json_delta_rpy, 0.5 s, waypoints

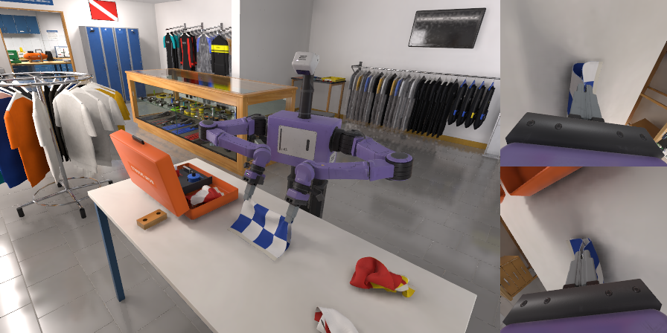R 420 -98 116, 42 -10 -90, -87 26 -43, 3. L 479 139 118, 42 -10 -90, 86 -26 43, 3. Base. Camera 1374 487 776, -78 -47 -41, -52 85 2

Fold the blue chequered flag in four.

{"right": {"position": {"x": -62.4, "y": 15.5, "z": -57.8}, "rotation": {"roll": 0.0, "pitch": 0.5, "yaw": 0.0}, "grip": 0.02}, "left": {"position": {"x": -63.1, "y": 15.3, "z": -58.4}, "rotation": {"roll": 0.0, "pitch": 0.5, "yaw": 0.0}}}
